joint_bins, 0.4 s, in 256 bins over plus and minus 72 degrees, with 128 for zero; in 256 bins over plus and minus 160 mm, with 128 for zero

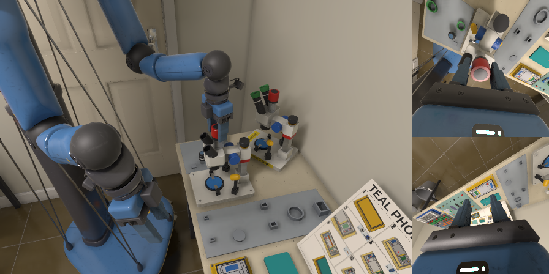R joints 35 -4 126 11 -106 -31, 396 -391 299, 32 0 -95, 0 100 0, 44. L joints -32 19 90 -1 -109 -110, 482 -29 259, 2 1 -100, 62 -78 1, 46. Torso joints 828. Base. Camera 543 -684 801, -11 75 -65, 99 14 -1

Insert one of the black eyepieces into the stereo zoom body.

128 128 128 128 128 128 119 129 128 142 128 120 129 125 128 128 128 128
